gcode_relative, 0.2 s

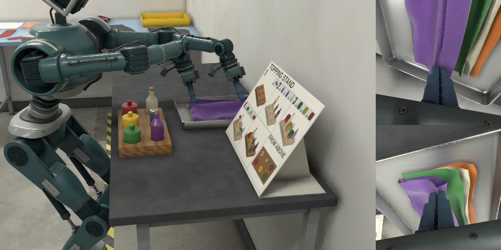R 490 121 867, 27 -1 -96, -31 95 -10, 2. L 674 190 866, 41 -21 -89, -22 92 -31, 2. Base. Camera 748 -1388 1448, -17 90 -41, 98 19 1

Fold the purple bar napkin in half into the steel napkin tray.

T1 G91 G1 X-2.5 Y8.5 Z-7.7 A-0.4 B-0.1 C0.1 S2.7
T2 G91 G1 X-3.0 Y8.7 Z-7.9 A0.0 B0.0 C0.0 S3.7
